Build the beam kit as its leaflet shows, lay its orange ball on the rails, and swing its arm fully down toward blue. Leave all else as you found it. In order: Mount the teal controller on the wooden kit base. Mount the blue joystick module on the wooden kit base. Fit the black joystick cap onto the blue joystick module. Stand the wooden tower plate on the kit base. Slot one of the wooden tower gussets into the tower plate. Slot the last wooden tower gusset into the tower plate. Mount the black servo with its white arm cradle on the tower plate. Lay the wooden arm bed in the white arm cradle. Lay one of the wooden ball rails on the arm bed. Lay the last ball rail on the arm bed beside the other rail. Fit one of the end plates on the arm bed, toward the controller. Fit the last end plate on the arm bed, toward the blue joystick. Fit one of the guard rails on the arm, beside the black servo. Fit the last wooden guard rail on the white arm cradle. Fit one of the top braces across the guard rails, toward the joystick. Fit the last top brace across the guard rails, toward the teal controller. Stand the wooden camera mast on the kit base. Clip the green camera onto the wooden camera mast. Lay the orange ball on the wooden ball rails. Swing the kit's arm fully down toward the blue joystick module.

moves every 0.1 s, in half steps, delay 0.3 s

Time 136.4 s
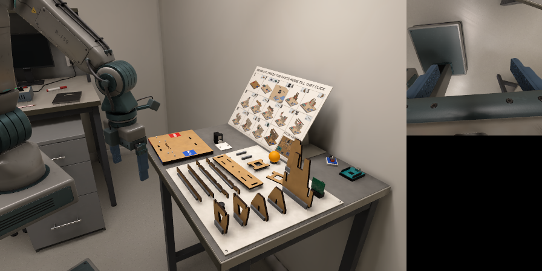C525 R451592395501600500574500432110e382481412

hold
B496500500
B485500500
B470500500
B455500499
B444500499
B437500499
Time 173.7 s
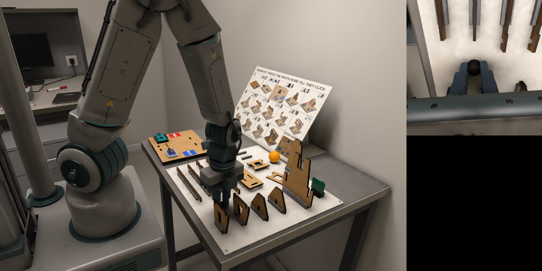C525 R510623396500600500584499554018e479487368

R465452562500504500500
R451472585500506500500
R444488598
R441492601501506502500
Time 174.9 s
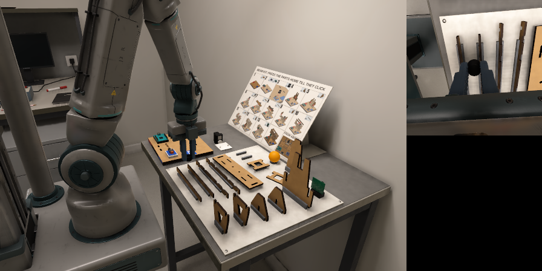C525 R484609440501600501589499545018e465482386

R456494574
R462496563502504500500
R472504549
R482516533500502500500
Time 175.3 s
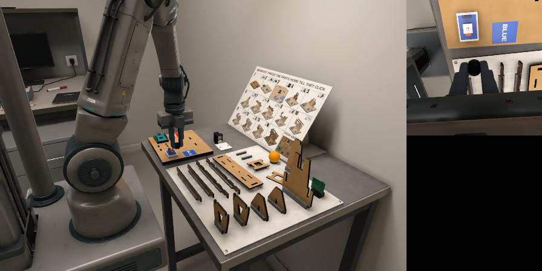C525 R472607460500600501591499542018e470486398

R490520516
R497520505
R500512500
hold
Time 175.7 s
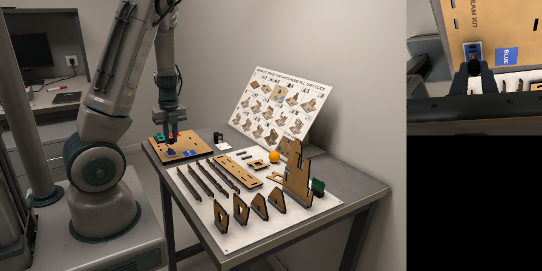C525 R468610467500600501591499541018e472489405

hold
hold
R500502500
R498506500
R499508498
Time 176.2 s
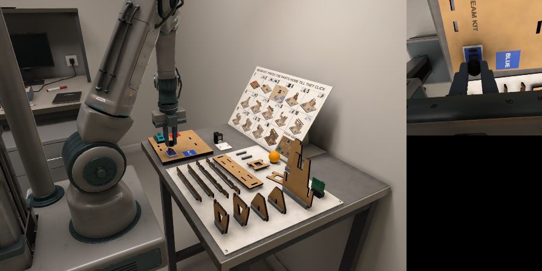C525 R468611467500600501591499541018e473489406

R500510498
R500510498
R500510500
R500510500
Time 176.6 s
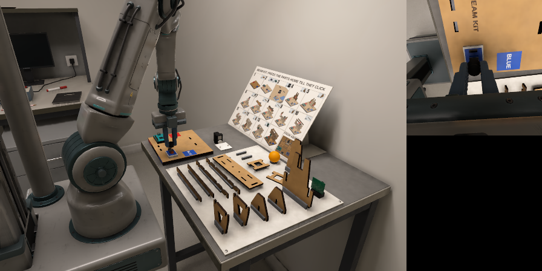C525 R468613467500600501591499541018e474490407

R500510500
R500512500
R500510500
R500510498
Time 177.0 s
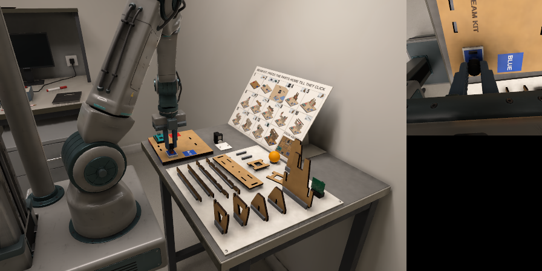C525 R468615467500600501591499541018e474491408

R500510498
R500512498
hold
hold
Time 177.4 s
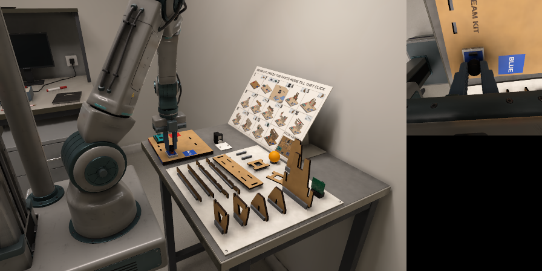C525 R468616467501600502591499541018e475491409

R500508498
R500504498
R500500498
R500498498
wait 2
R500496498500500502510
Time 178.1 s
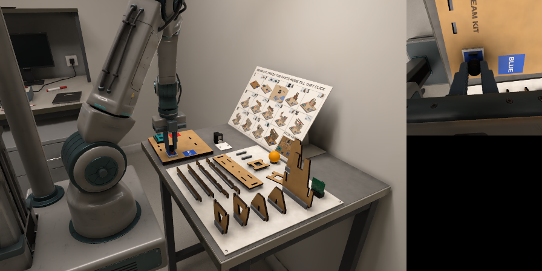C525 R468616467501600501591499541018e474491409

hold
hold
hold
R500492502
R500476500
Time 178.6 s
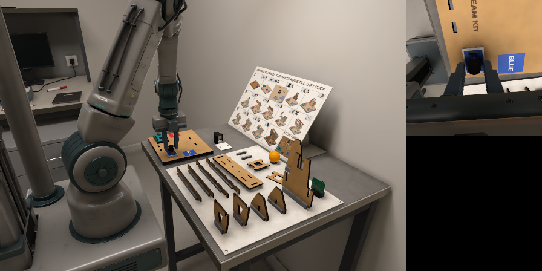C525 R468615467500600501592500540028e475491408

R514464491
R539464474
R568466457500498500500
R587468445
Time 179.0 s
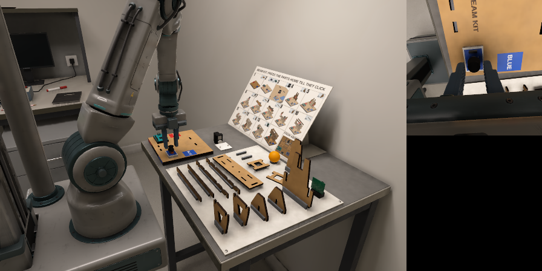C525 R468611467500600501591500541028e473489405

R595470438
R597470437
R599470437500498500500
R602470436
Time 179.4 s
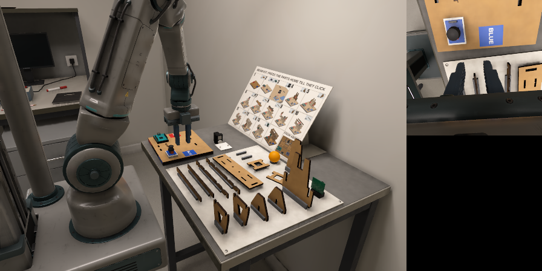C525 R484605457500600501591500542028e473486393

R600470435498498500500
R599470437
R599470437
R599472437e519506461
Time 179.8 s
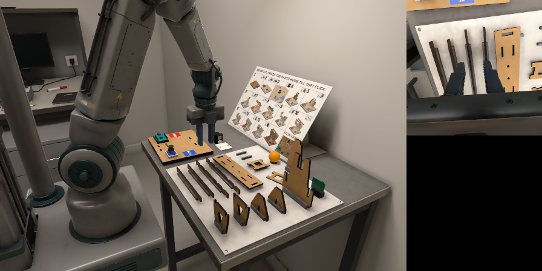C525 R504599444500600501591500542028e473484383

R600470435500498500500
R600470435
R601470438
R599472437499498498500
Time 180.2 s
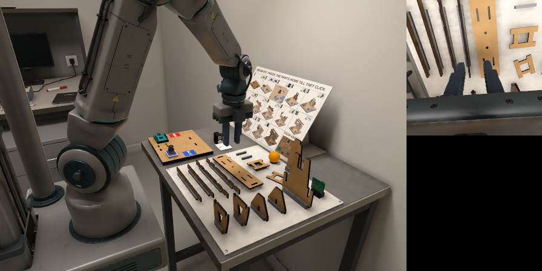C525 R524593431499600501590500543028e476485376

R597472437
R592472440
R587474447
R577478453
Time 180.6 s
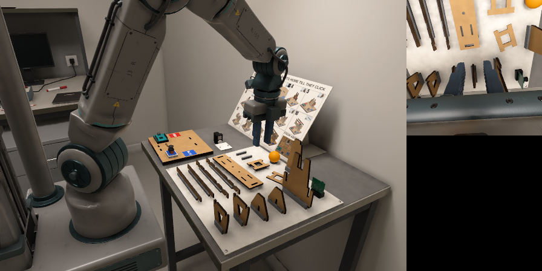C525 R544586418500600501590500545028e482488370

R563488460
R549504468
R531518481498498500500
R516526492
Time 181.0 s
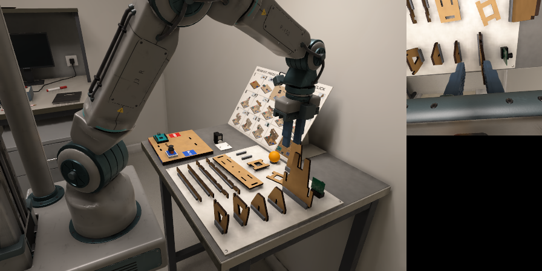C525 R560582408500600500590500544028e489493366

R505520497
R500512500
hold
hold
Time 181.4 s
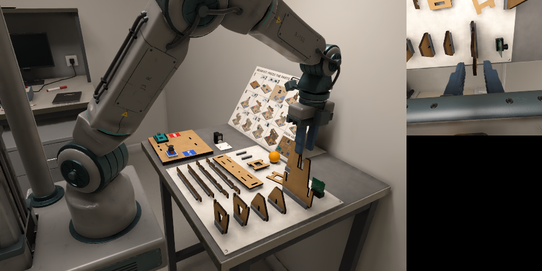C525 R564586406500600500589500545028e493496365

hold
R500512500502500500490
R500526500
R498542500
R498550500e520516494
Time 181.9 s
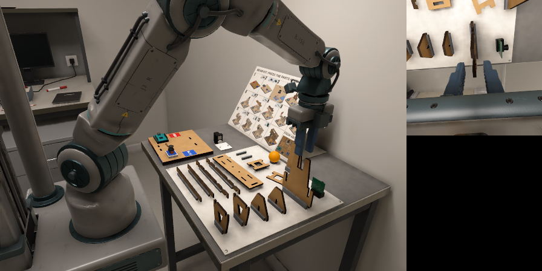C525 R564587406500600500589500545027e494496365

R498554500e522518493
R500556500
R500548500
R500540500
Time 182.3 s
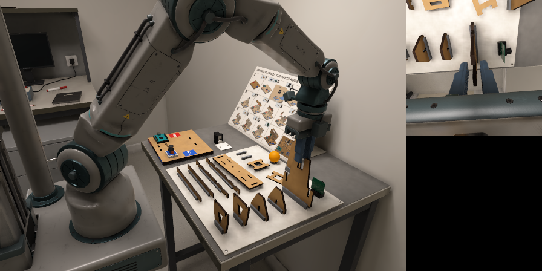C525 R564595406500600500589500545018e497499364

R500528500
R500522502
hold
hold
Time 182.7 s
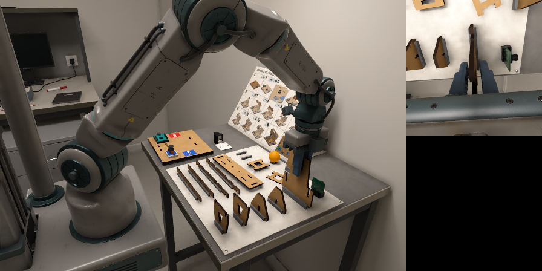C525 R564604406500600500589500545018e501502364

hold
hold
R500500500500500498482
hold
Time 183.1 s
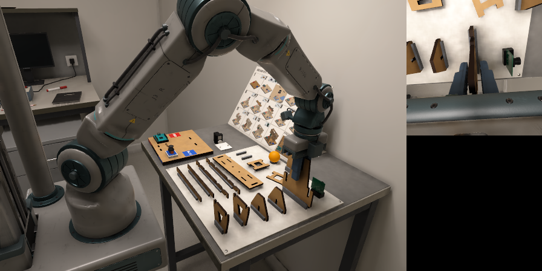C525 R564606406500600500589500545018e501502364

hold
hold
hold
hold
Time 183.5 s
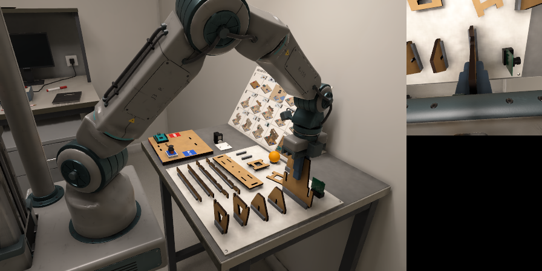C525 R564606406501600501589499545006e501502364

R500498500
R500484500
R500464502500500500500
R492442508
R480436522
R458450548500502500500
R437474573
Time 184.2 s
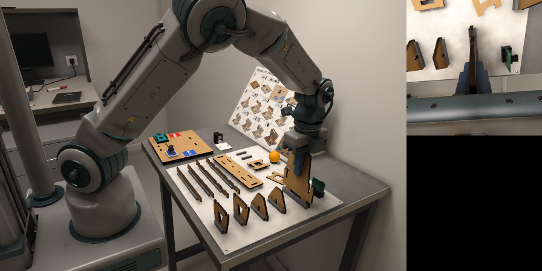C525 R563600406501600501589499545006e498500364

R425492589
R423500591
R423502589
R423504589500502502500e487492538
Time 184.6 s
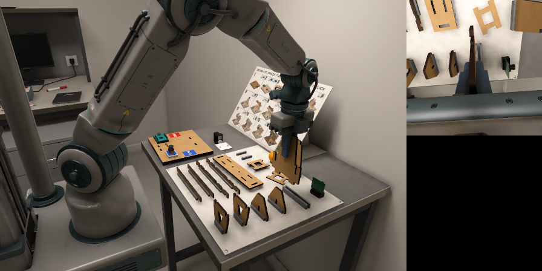C525 R552594419501600501590499544006e491494370

R423504591e489494538
R423504591e490496541
R421502588e487496544
R421502588e489498545
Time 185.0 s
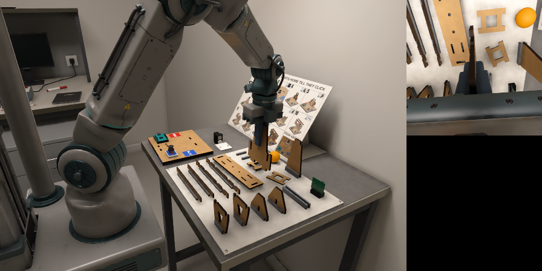C525 R537594437500600500590500543006e488492378

R423502589502502500500e493500548
R423504591e496504550
R423504591e496508552
R423504589500500500500e497512557
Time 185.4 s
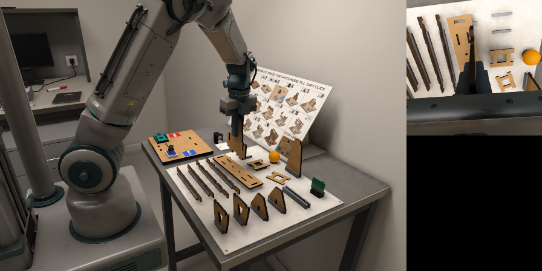C525 R523595453500600500590500543006e487491385

R423502589500502500500e496514559
R424502587
R429502584
R434502577
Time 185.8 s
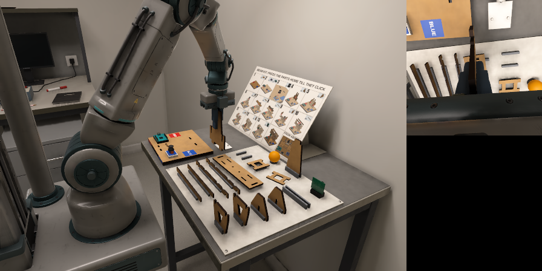C525 R508596471500600501591500542006e486493396

R443502567
R449504558
R463510543
R475518529500502500500
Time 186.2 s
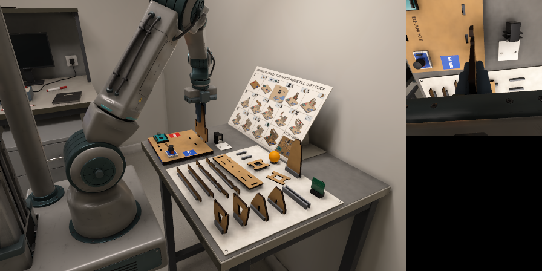C525 R492596489500600501591500542006e484497411

R489522514
R495522505
hold
R500504500
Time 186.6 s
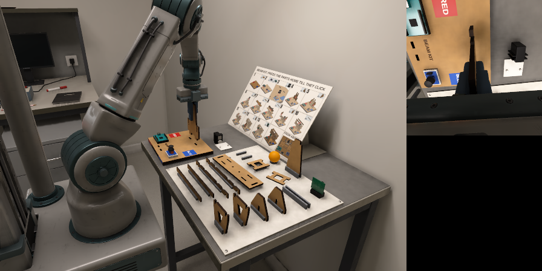C525 R487599496500600500591500541006e484500417

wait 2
R500502500
R500504500
R500508500
R500510500
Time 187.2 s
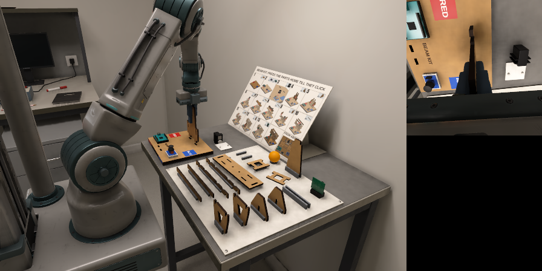C525 R486601496500600501591500541006e484501418

R500510500
R500510500
R500510498
R499510498
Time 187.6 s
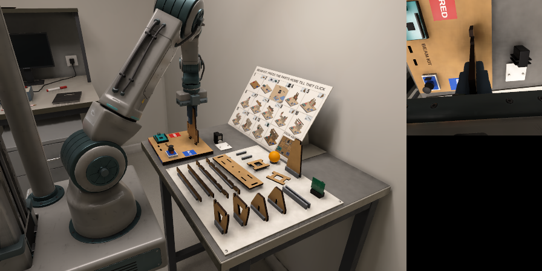C525 R486603496500600501591500541006e484501419

R500510500
R500510500
R500510500
R500510500
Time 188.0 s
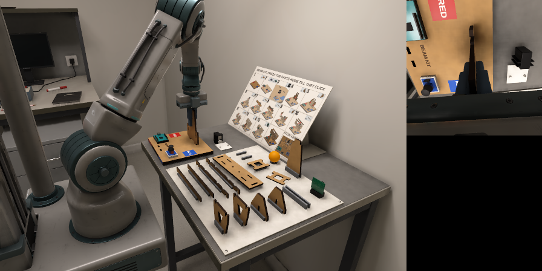C525 R486605496500600501591500541006e485502419

R500510500
R500516500
R500520500
R500524500
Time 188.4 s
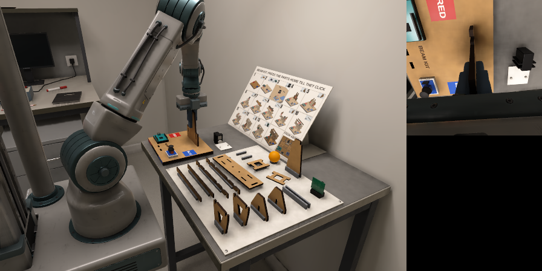C525 R486606496500600501591500541006e485503420

R500526500
hold
R500520500
R500516498
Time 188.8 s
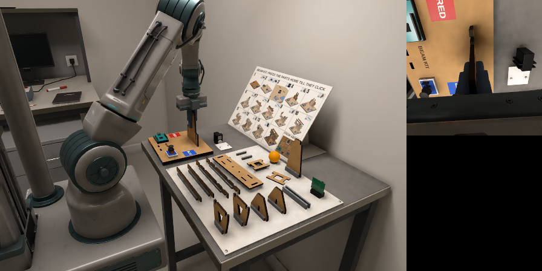C525 R486606496500600501591499541006e485503420

R500510498
R500506498
R500500500
R500498500
hold
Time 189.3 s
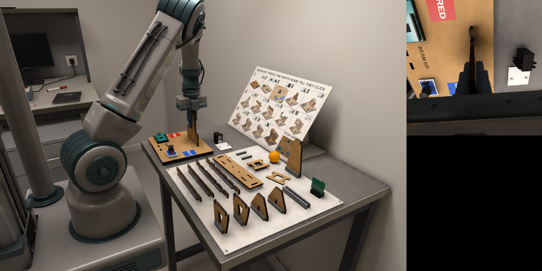C525 R486606496500600501591500541006e485503420

hold
R500498500500500500513
hold
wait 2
R500492498
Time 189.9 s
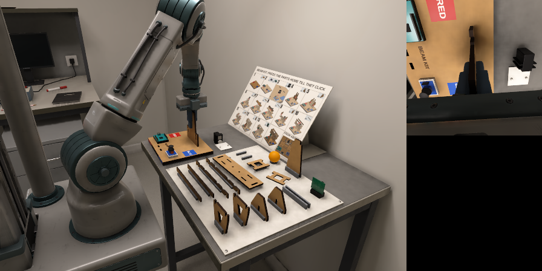C525 R486606496500600502591500541018e485502420

R500478498
R500454500
R500434500
R502414499498500500500e486476474
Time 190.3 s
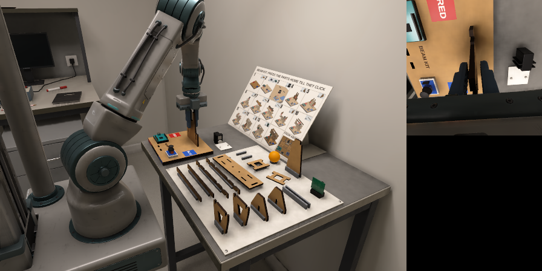C525 R486604496500600501591500541019e484502419

R503398495497500497500e480474471
R510394482495500497500
R518400461493498496500
R532430434491498496500
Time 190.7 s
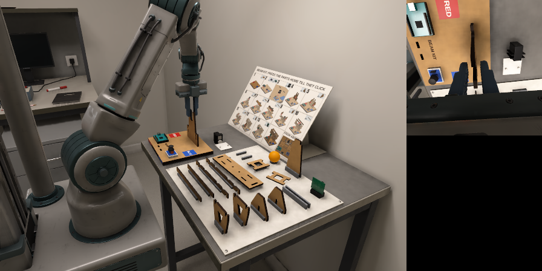C525 R487588495501600500591499541019e481497414

R542470409491498496500
R547508396491500496500
R550526393491500496500
R550534395489498495500
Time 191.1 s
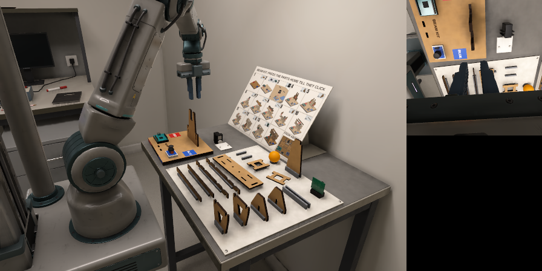C525 R492574484504600495591499542019e475490404

R547536396489498495500
R547536396491498496500
R547536396491500496500
R547536396491500496500
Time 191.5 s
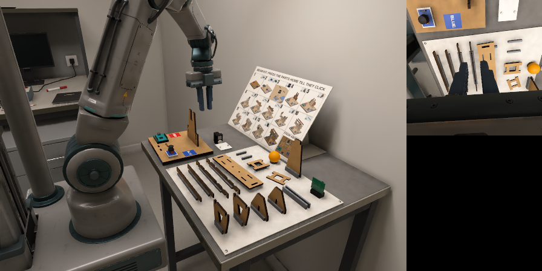C525 R502580463507599489590499543019e471485394

R547538398491500496500
R547536396491498496500
R548536394489498495500
R547536396489500495500
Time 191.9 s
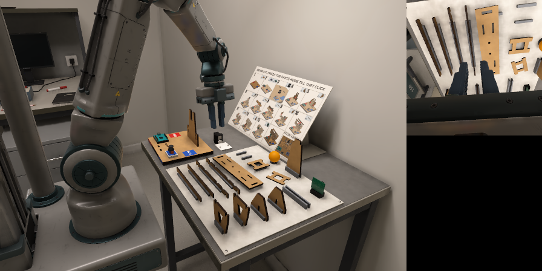C525 R511587442510598483590499543019e468483388

R547536396491500496500e514502477
R546534400491498496500
R544532403491498496500
R539530415493500496500
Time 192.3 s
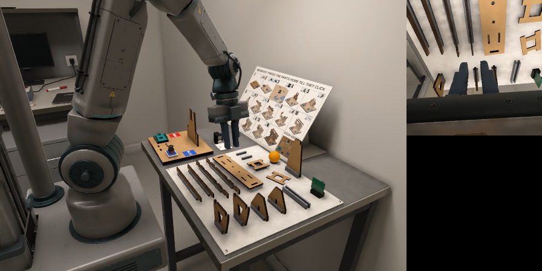C525 R521595421512596476590499544019e469483383

R535528424493500496500
R532524436
R525520448495498497500
R517520463
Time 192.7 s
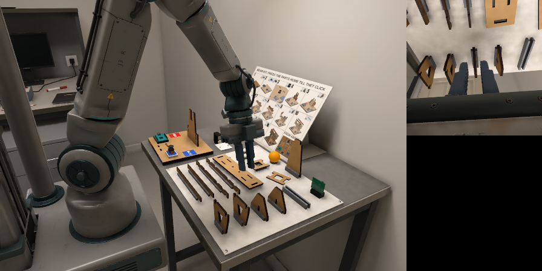C525 R529601403515595471590499544019e473484380

R509522480497500497500
R504520493
hold
hold
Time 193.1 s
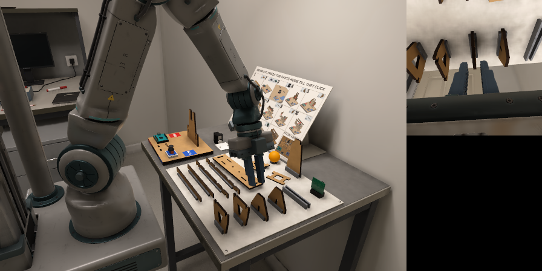C525 R533605395516594469589499545019e476485378

hold
R500510500
R500522500
R500534500
R500538500
